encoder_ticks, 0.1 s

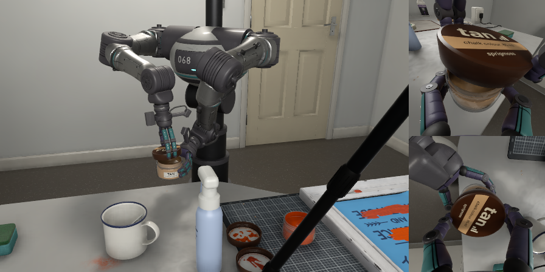R joints 93 -2 76 74 97 70 -156, 339 76 871, 2 13 -99, 62 78 11, 65, tips 0 -37 97, 8 38 98, -8 40 98. L joints 91 0 25 120 6 100 67, 338 81 819, 94 -5 -33, -5 -100 -1, 58, tips 0 34 97, 8 -36 98, -8 -36 98. Torso joints 302. Camera 997 579 1219, -80 -48 -36, -52 86 0
3102,2021,2912,2895,3156,2842,269,65,0,-37,97,8,38,98,-8,40,98,3082,2049,2328,3410,2115,3186,2806,58,0,34,97,8,-36,98,-8,-36,98,302

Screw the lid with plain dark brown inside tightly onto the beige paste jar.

3105,2017,2904,2903,3144,2838,284,51,0,-13,95,8,20,98,-8,20,99,3083,2049,2328,3411,2115,3187,2806,44,0,-2,86,8,-6,92,-8,-4,92,302
